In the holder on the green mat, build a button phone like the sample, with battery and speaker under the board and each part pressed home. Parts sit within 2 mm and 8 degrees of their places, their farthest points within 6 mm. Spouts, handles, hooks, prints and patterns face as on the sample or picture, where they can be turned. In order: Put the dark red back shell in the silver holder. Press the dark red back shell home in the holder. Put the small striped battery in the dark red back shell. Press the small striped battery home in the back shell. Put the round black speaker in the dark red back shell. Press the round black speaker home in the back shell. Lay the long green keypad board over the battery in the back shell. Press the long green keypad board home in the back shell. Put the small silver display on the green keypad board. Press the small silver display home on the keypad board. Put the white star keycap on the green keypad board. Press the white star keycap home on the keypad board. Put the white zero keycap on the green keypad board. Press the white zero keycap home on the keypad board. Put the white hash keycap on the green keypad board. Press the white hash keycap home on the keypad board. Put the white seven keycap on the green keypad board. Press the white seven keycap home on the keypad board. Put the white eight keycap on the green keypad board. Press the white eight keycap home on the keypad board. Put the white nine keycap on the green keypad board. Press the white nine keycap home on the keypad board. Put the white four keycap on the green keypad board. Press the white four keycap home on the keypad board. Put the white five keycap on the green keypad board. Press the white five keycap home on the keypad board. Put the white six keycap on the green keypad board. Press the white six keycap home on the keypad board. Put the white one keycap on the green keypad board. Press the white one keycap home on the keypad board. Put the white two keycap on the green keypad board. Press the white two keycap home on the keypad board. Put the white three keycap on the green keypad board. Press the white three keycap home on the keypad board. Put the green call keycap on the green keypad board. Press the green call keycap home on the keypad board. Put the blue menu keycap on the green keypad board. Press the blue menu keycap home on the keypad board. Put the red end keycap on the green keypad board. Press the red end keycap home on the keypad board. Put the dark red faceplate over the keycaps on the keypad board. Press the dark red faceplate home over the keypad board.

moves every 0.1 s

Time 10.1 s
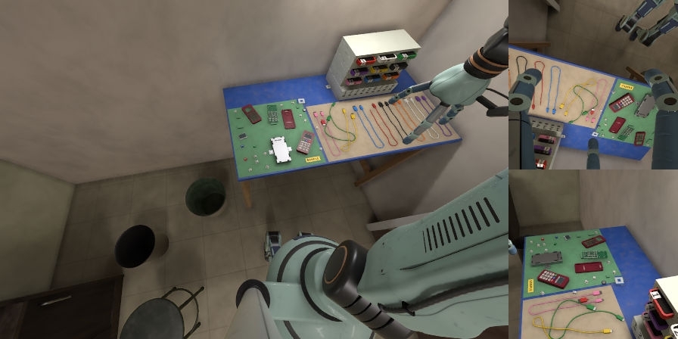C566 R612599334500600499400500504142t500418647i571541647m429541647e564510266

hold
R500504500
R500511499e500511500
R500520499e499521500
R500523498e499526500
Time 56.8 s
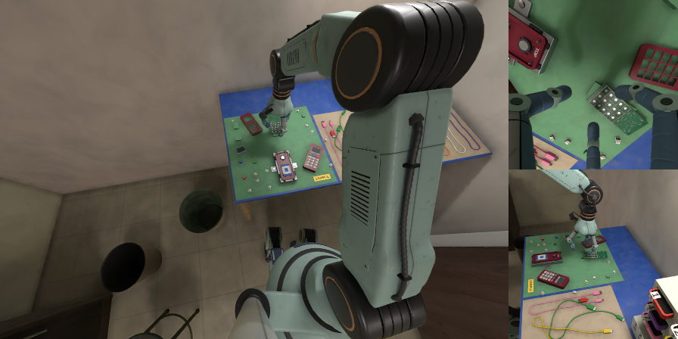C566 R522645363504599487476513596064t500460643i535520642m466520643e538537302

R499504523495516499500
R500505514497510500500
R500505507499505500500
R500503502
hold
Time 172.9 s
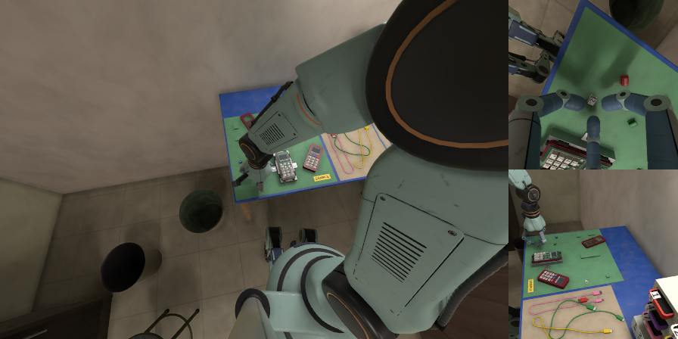C566 R501653309501600500479500598024t500480633i518510633m483510633e532516276

hold
R500505500t500503500i497498500m503498500
R500509500t500505500i496497500m504497500
R500508501i495497500m504497500
R500504500t500505500i495497500m505497500
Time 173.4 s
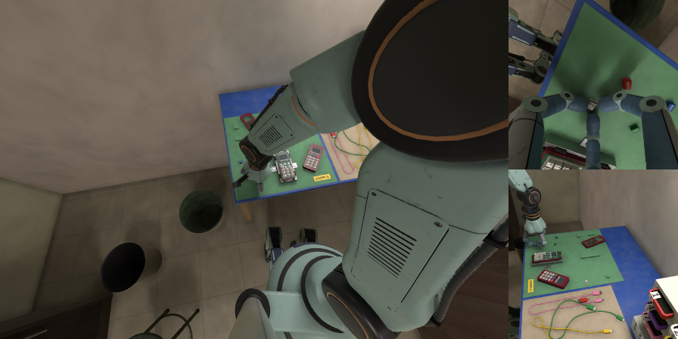C566 R501656309501600500479500598015t500485633i513507633m487508633e531518277

R500502500t500504500i495497500m505497500
Rt500505500i495497500m505497500
Rt500505500i495497500m505497500
Rt500501498i498499498m502499498
Rt500502497i497498496m503498496
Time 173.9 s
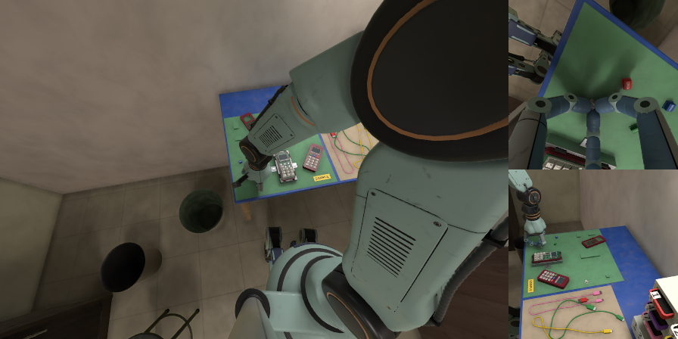C566 R501656309500600500479500598007t500488633i510505633m491506633e531518278

hold
Rt500502499i497499498m503498498
hold
R502497500t500503498i495497497m505497497
R504492502499500501500t500504497i494496496m506497496
R513487506497500502500
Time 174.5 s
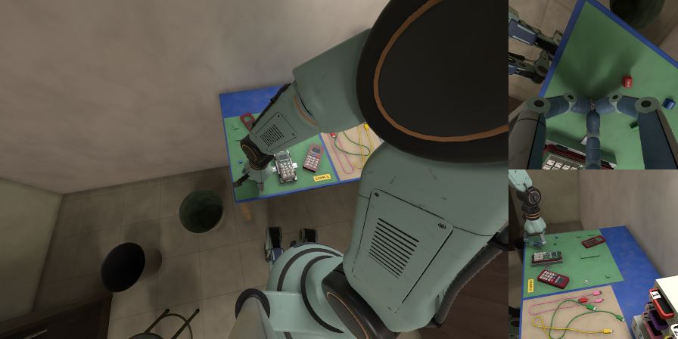C566 R502655309500600499479501598007t500488633i510506633m490505633e532517277

R527483512494501503500
R538481518492501504500
R545482521491500504500
R544487520491500504500
R538494517492501504500
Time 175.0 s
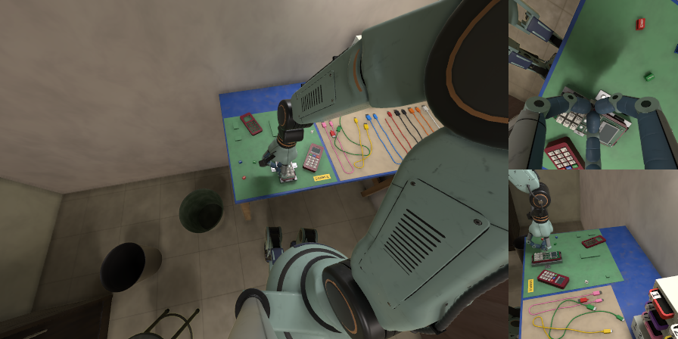C566 R519646317493599487480512597007t500488632i510506633m490505633e543515277

R525501512494500502500
R512507506496500501500
R503508501
R501505500
hold
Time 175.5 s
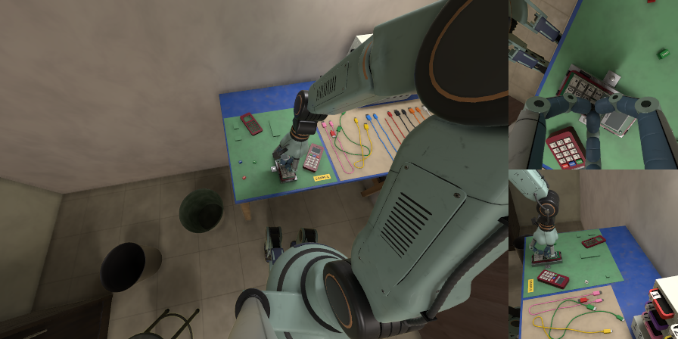C566 R528648321489597479480519596007t500488632i510506633m490505633e546518282

hold
hold
R499503500
R500505501
R501504502
R502501503501500499500
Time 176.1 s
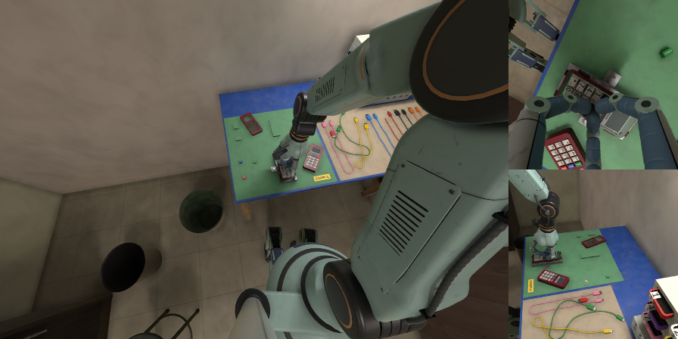C566 R528649321490597479480519596007t500488632i510506633m490505633e545519283

R501500502503500498500
R500500500505500498500
R500501500504500498500
Rt500503498i495497497m504498497
hold
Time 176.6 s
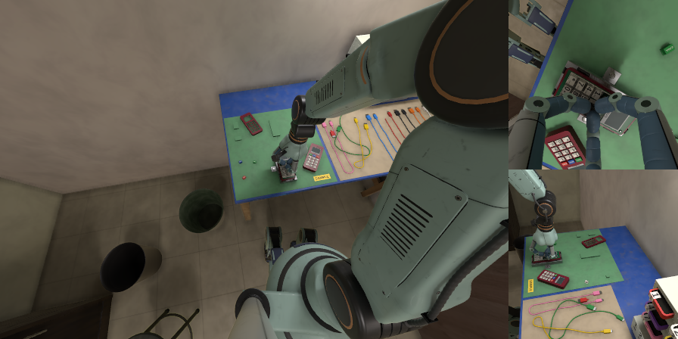C566 R529650322493598484481514597007t500487633i510505633m491505632e545518281

Rt500504498i494497496m504497497
Ri495497497m503498498
Rt500501499i498499499m501499499
Rt500499500i501501500m499501500
R500499500t500497500i503502500m497502500
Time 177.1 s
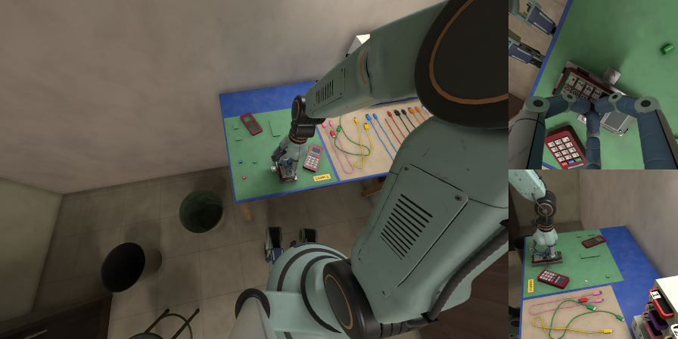C566 R529650322493598484481514597007t500487633i510505633m491505632e545518281

Rt500495500i504503500m495503500
R500500500t500497500i504503500
Rm497502501
hold
R500499500501500500500
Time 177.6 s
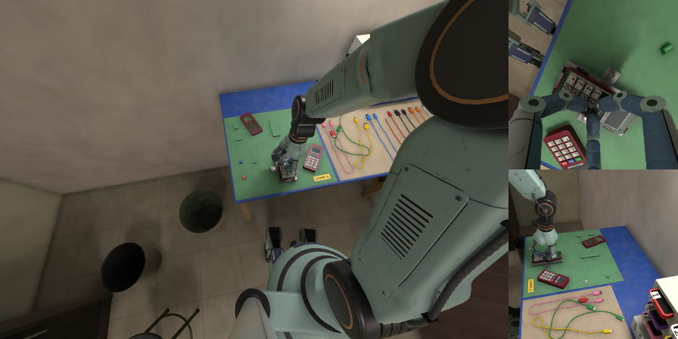C566 R529649322493598484481514597017t500483633i515508633m486508632e545518281

R499497500504500498500
R498496500508500496500
R497497503510500495500
R495499506510500495500
R496503505506500497500
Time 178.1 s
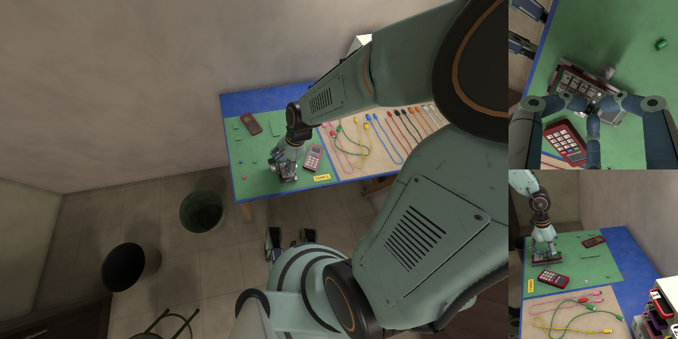C566 R527648324499600498481502598018t500483633i515509633m486508633e544515277

R498505503
R500508501
R501509500
R500508500
hold
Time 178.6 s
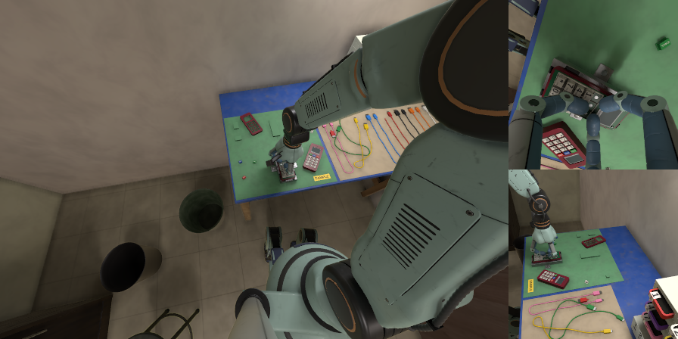C566 R527650325500600500481500598016t500485629i515509632m486508633e543516278

Rt500497505
Rm499500500
Rt500497506
Rt500496506
R500505502t500492507i503501500m497502500
R500498502t500491507
R501491502t500490507
R504489504t500492505
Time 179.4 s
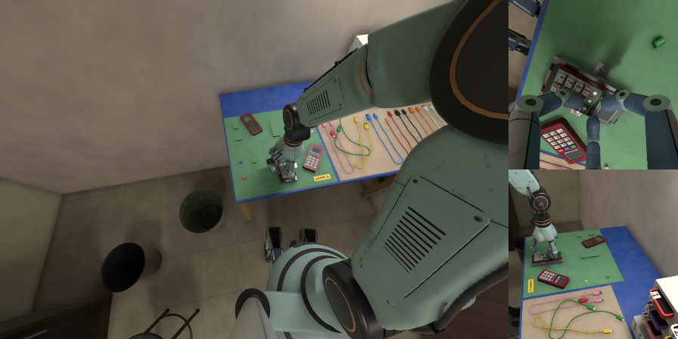C566 R527648325500600500481500598026t500476636i517510633m483510633e544515276

R508489509500501500500t500499500
R519495523500504500500t500504497
R531501537500506500500t500505496
R539506546500507500500
R541508548501507499500
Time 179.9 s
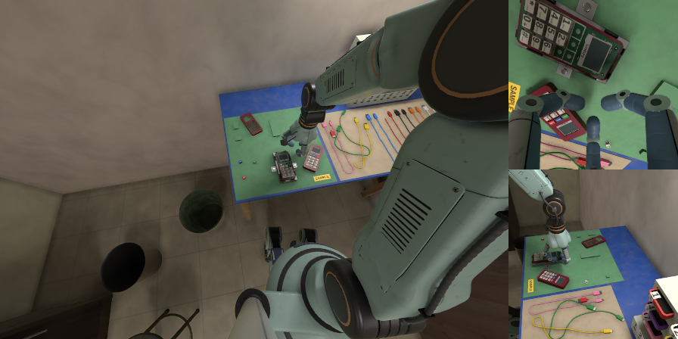C566 R539647340500600499489501599024t500480633i517510633m483510633e547519283

R541508549501507499500
R540508548501507499500
R536509541500506500500
R529508533500505500500
R518508522501504499500
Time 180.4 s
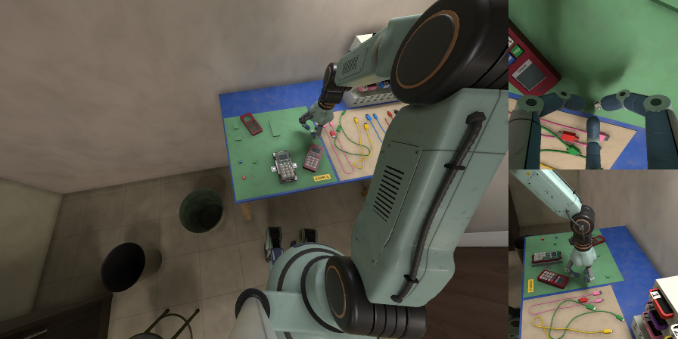C566 R560652364500600499501501600024t500480633i517510633m482510633e555531298

R509508512
R504505505
hold
hold
hold
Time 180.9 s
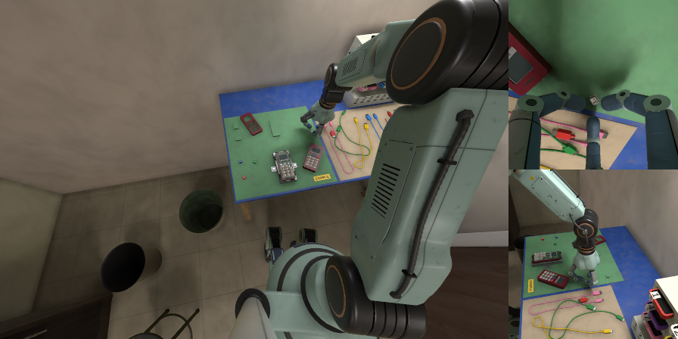C566 R562654366500600500502500600024t500480633i518510633m482510633e556534301

R499504500t500504500i496498500m504498500
R499508500
R500508500t500504500i496498500m504497500
R500505500t500504500i495498500m504497500
Rt500504500i496498500m504497500
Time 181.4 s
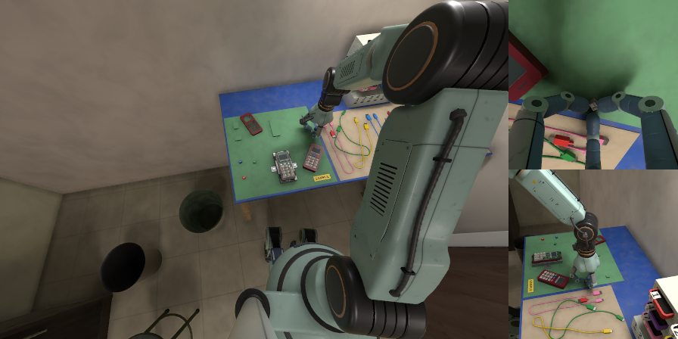C566 R562657366500600500502500600012t500486633i512507633m488507633e556535302

Rt500504500i496497500m505498500
Rt500504500i496497500m505498500
Rt500505500i495497500m505498500
Rt500501499i497499498m502499498
Rt500501497i497498496m503498496
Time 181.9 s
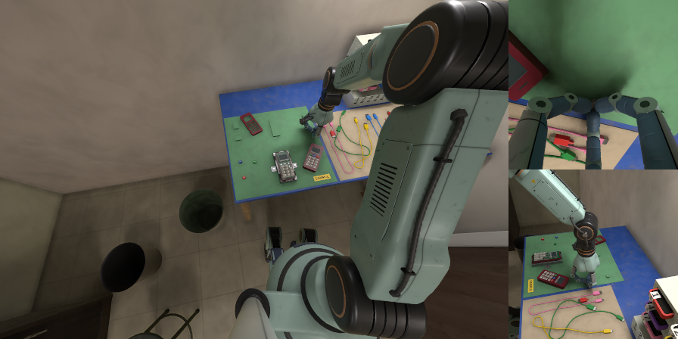C566 R562656366500600500502500600006t500488634i510505634m490506634e556535302

Rt500501498i498499497m502498497
R500499500t500501500i499500500m501500500
R500496500t500500502i501501502m499501502
R500492500t500497501i503502501m497502501
R500490500t500494500i506503500m494503500
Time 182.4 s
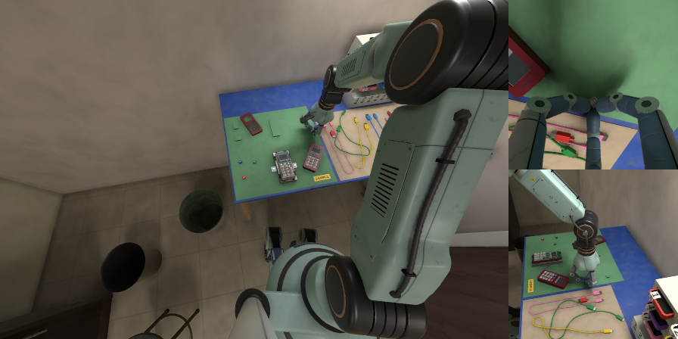C566 R562654366501600500502500600011t500486634i511507634m489507634e556534301

Rt500492499i508504499m492504499
R500498500i505503499m495503499
R500500500
hold
hold
R500501500
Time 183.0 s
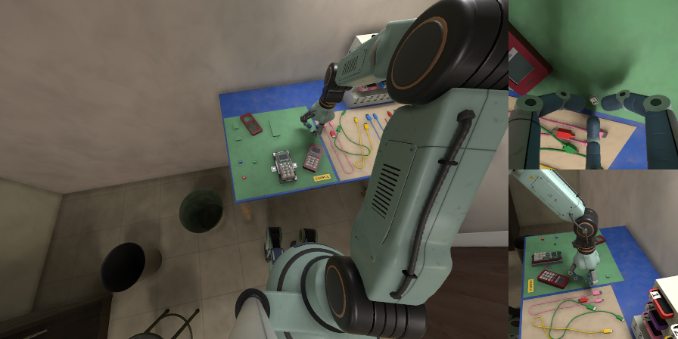C566 R562653366501600500502500600024t500480633i517510633m483510633e556533301

hold
R500501501
hold
hold
hold
R500504500t500506500i495497500m505497500
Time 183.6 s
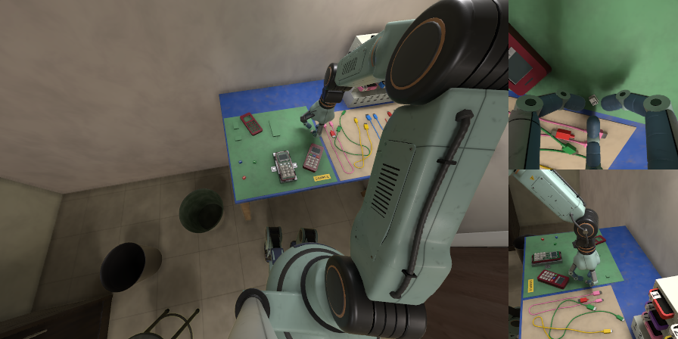C566 R562654367501600500502500600024t500480633i517510633m483510633e556534301

R500509499
R500508499t500506500
R500504500t500505500i495497500m505497500
R500502500t500504500i495497500m505497500
Rt500505500i495497500m505497500
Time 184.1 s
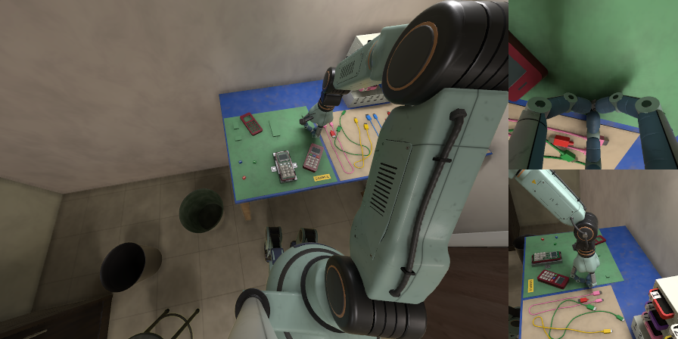C566 R562657366500600500502500600007t500489633i510506633m490506633e556535302

Rt500501499i499500499m501499499
Rt500502498i497498497m503498497
hold
hold
R499495498500497500500i495498497m504498497
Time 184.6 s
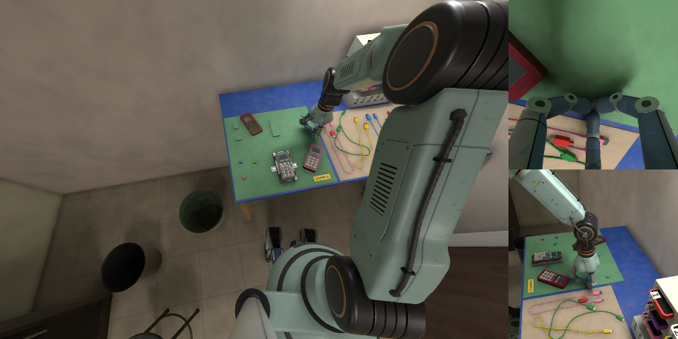C566 R562657366500600500502500600007t500489633i510506633m490505633e556535302

R496490495501492501500t500504497i493497495m507497495
R491489487502480501500i493496495
R486491478503468502500
R482493473503460503500
R481494471502457503500
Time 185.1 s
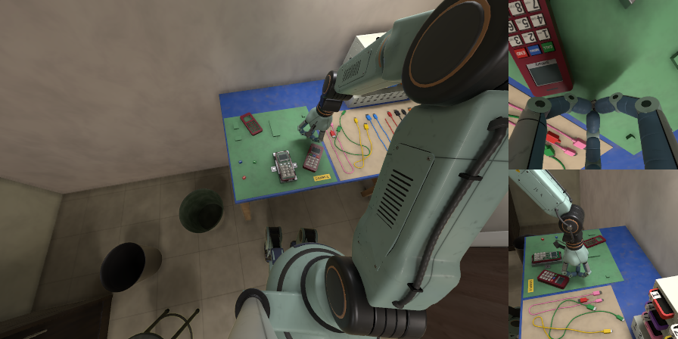C566 R556652358497600503458496591007t500489633i510506633m490505633e554527294

R480495470502456504500
R480495470502455504500
R480495471501455504500
R479495471500454505500
R480496471498454505500
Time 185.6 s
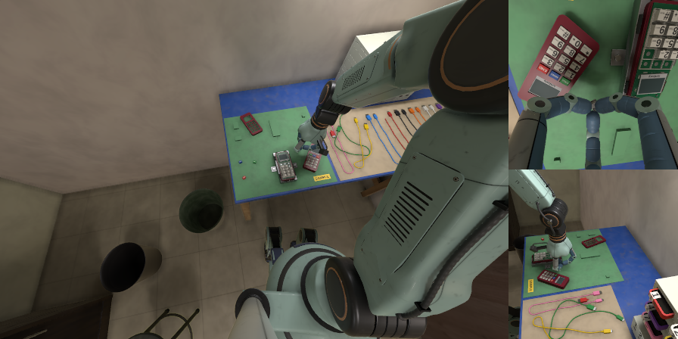C566 R545649341487599499405488529007t500489633i510506633m490505633e552520285

R480496471498455504500
R480495472498456504500
R480496473497457504500
R482497476496462503500
R486499481497469502500
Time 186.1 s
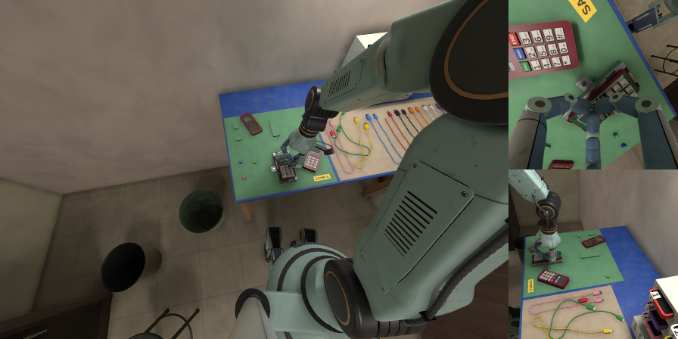C566 R533647325488598482417481448007t500489633i510506633m490505633e548518282

R491502488498480502500
R495504493499489501500
R498504497499496500500
hold
hold
hold
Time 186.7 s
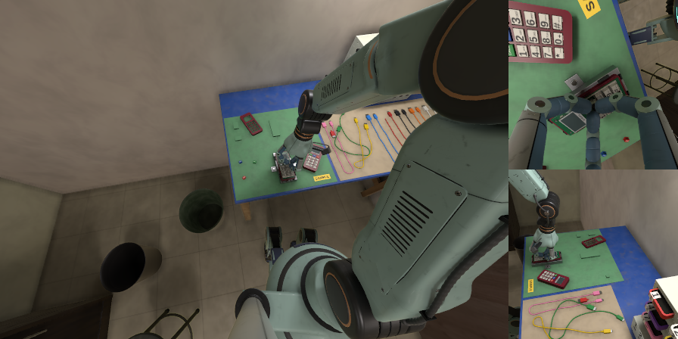C566 R532648322490597479425479437007t500489633i510506633m490505633e547518282

R500503500
R500505501
R501504502
R502501503501500500500
R501500501503500499500
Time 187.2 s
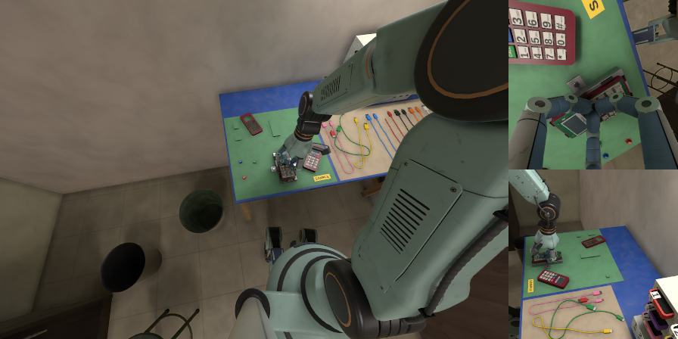C566 R532649323490597480425479437007t500489633i510506633m490506633e547519283

R500500500505500497500
R500500500504500498500
hold
Rt500503498i494497496m505498497
hold
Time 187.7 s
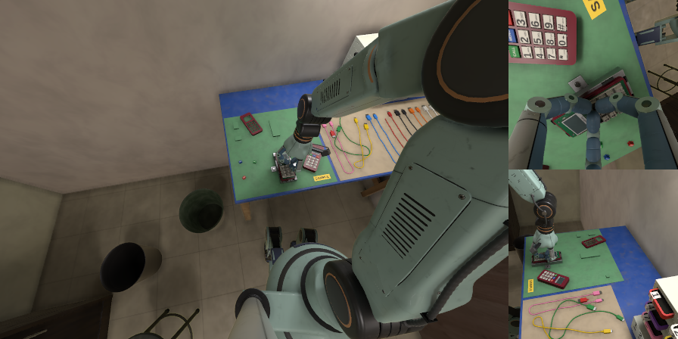C566 R532649322492598484425484436007t500489632i510506633m490506633e546518281

Ri495498497m504498497
Rt500501499i498499499m501499499
Rt500499500i501500500m499501500
Rt500495501i503502500m497502500
Rt500493501i505503500m495503500
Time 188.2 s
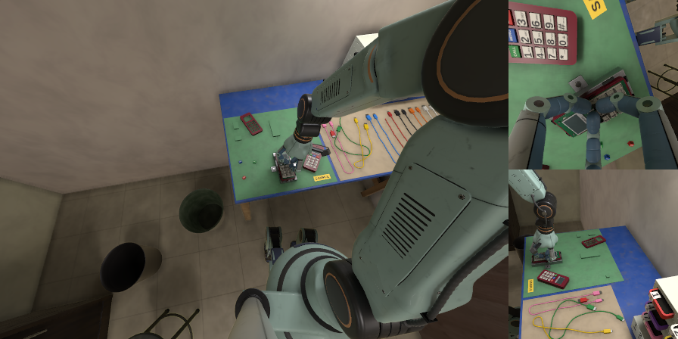C566 R532649323492598484425484436009t500488632i511506633m489506633e546518281

hold
Ri502501500
hold
R500499500501500499500
R499497500505500498500
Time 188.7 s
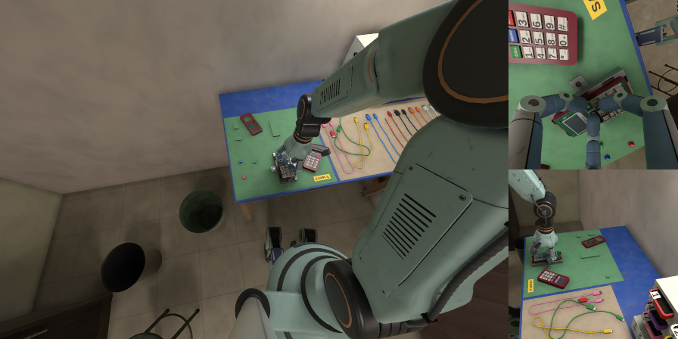C566 R532649323493599486425485436018t500483633i515508633m485509633e546517281

R498496501508500496500
R496497503510500495500
R495499507510500495500
R497503506506500497500
R499506503
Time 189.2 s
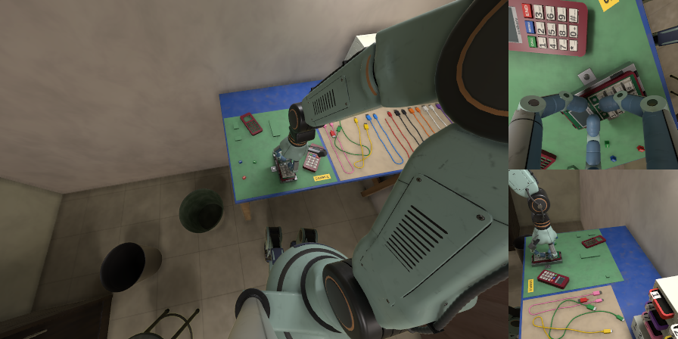C566 R531649325500600500424500434018t500483633i515508633m485509633e545515277

R500509501
R500510500
R500509500
Ri503502505
Ri504503506
Ri505504507
R501505500t500497500i508506508m497502502
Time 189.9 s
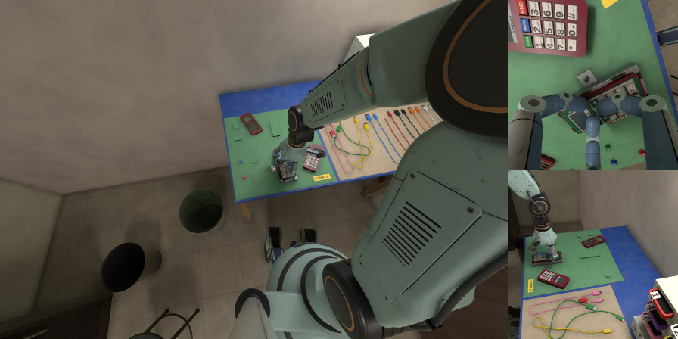C566 R530651326500600500424500434016t500483633i512506628m485508632e544516279

R501498500i509507509
R500490500i511507509m496502502
R496488500500501500500i510506507m499501500
R490489501500503500500i504502501
R476496503500509500500i497498497
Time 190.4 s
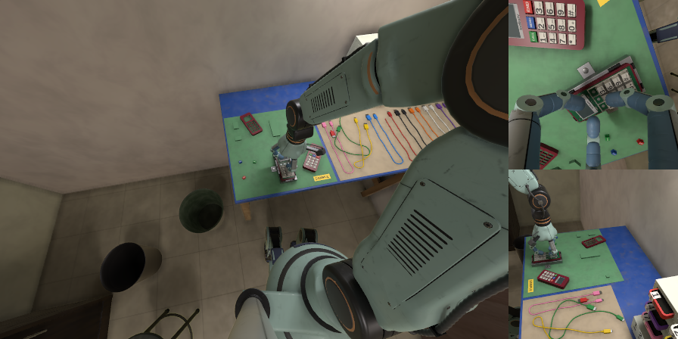C566 R529646326500600500423500436028t500480633i522514637m482510633e544514275

R461503505500515500500i495497496
R452509505500518500500i496497497
R450511505500519500500
R455511505500517501500i499499499
R464510504500513501500
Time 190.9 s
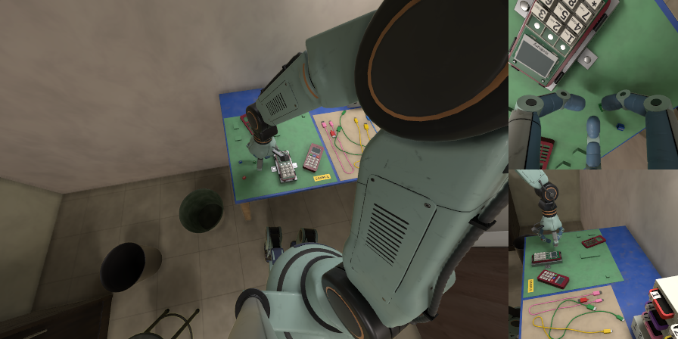C566 R503651328501600500406501465024t500480633i518510633m483510633e534520282

R478509503500508501500
R489508502500505501500
R496505501
hold
hold
hold
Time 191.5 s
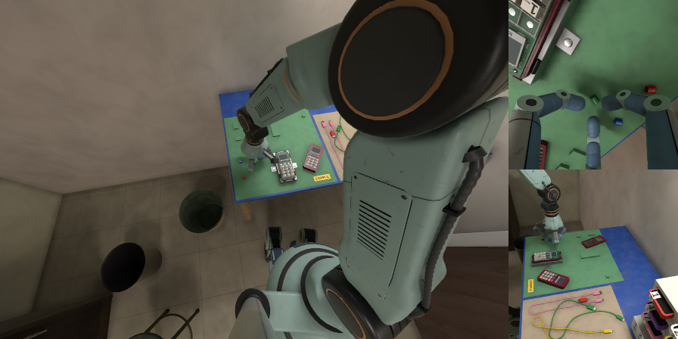C566 R498653329500600500404500471024t500480633i517510633m483510633e530523285

R500504500t500505500i495497500m505497500
R500509500
R501508500t500504500m505497500
R501504500t500504500i495497500m505497500
R500502500t500504500i495497500m505497500
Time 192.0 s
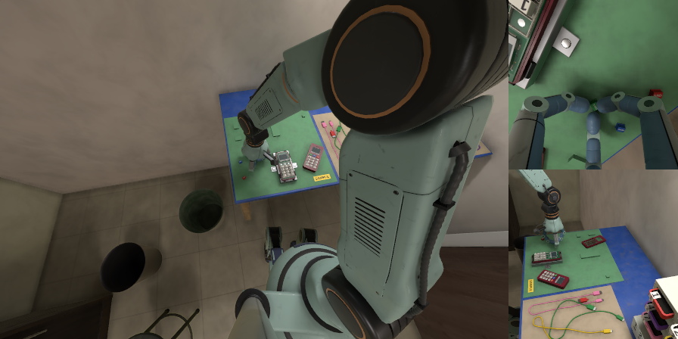C566 R498656329500600500404500471010t500486633i511507633m489507633e529524286

Rt500504500i495497500m505497500
Rt500504500i495497499m505497499
Rt500501499i497498498m503498498
Ri496498496m503498496
Rt500502498
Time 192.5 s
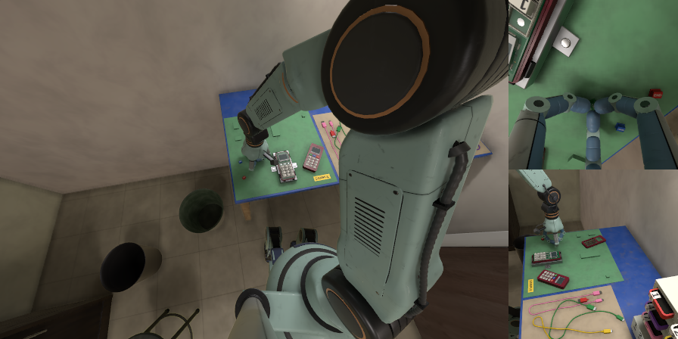C566 R498656329500600500404500471007t500487633i509505633m491505633e529524286

R501500499t500503498m504498497
R505494499499498501500t500505497i494496496m506497496
R512487498498494502500
R529483494495487505500i494496495
R544483491492480508500
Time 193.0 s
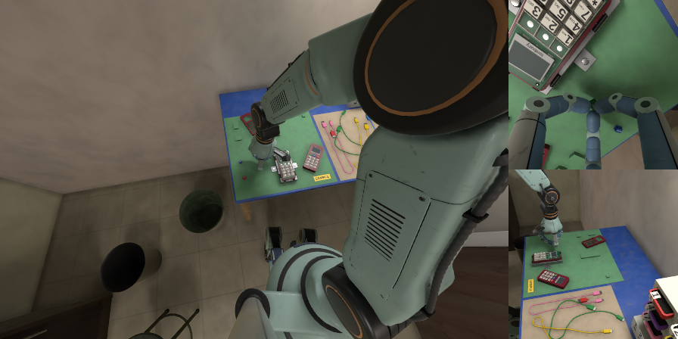C566 R507651327495600494410493458007t500487633i509506633m491505633e534521284

R548486491490478508500
R542490492491479506500
R528496494493485504500
R516501497496491502500
R507503499498496500500
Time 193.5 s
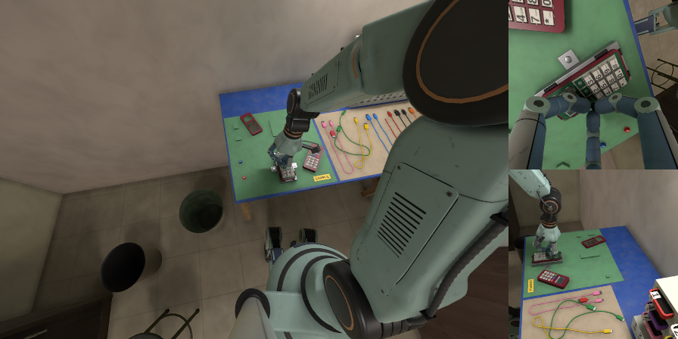C566 R524648323489597480425479437007t500487633i509506633m491505633e544519283

hold
hold
hold
R499502500
R499505500
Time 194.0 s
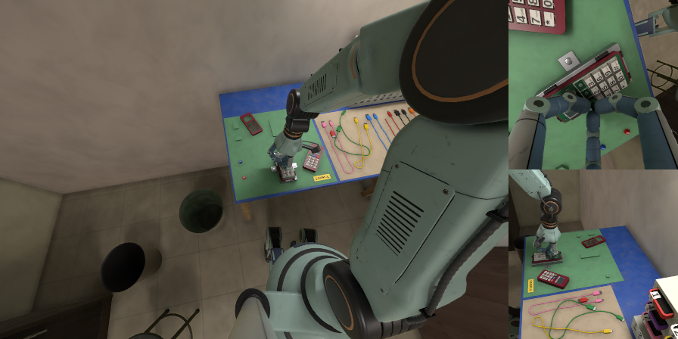C566 R524649323490597479426479437007t500487633i509506633m491505633e544519284

R500504501
R502501502
R502500501503500499500
R500500500505500497500
R500500500504500498500
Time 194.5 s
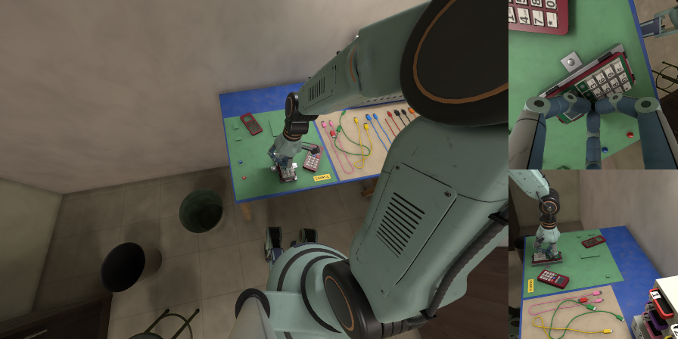C566 R524649324492598484425483436007t500488633i510506633m491506633e543519283

hold
hold
Rt500505496i494494496
Rt500504497i496496497m504497497
R500500501t500501499i498499499m502499499
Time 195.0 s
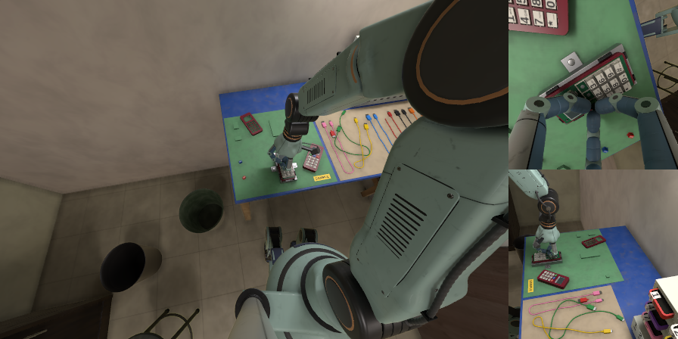C566 R524649324492598484425484436007t500488633i510506633m491506633e543518282

Rt500499500i501501500m499501500
Rt500496500i503502500m497502500
Rt500494500i504503500m495503500
Rt500496500i504502500m495502500
hold
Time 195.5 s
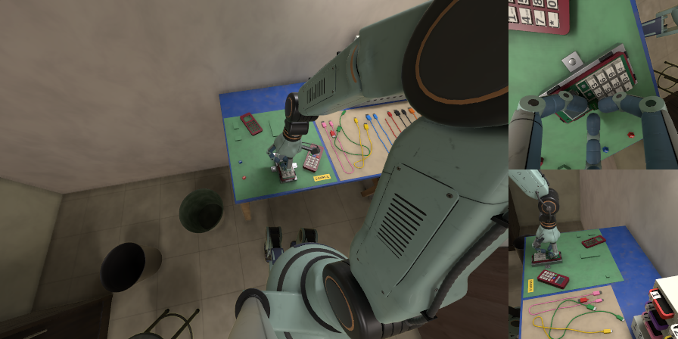C566 R524649324492598484425484436017t500483633i514508633m486508633e543518282

hold
R500500500501500499500
R499498500504500498500
R498496501508500496500
R497496504510500495500
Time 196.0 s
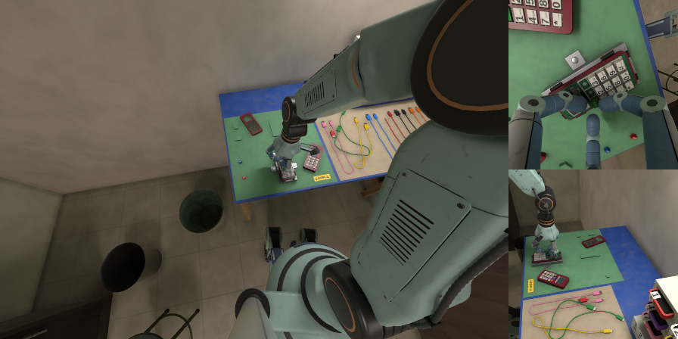C566 R524649324495599490425490435018t500483633i514509633m485508633e543517280

R496499507510500495500
R497503506506500497500
R499505503
R500508501
R500511500
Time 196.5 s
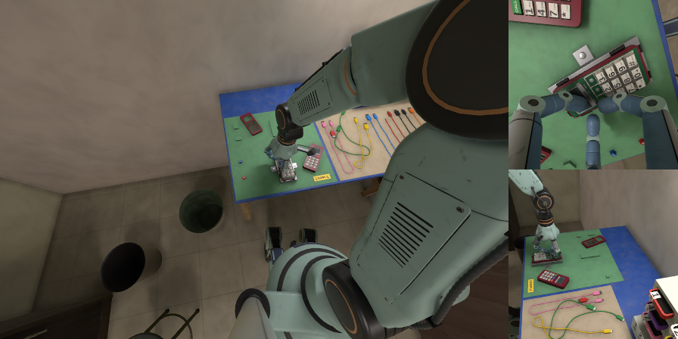C566 R523650327500600500424500434017t500483633i513508631m485508633e541517279

R500509500
Ri504502505
Rt500500501i505503506
Rt500500502i506504507
Ri507505508
R500505500t500496502i511507509m497502500
R500498500500500500500i513508509
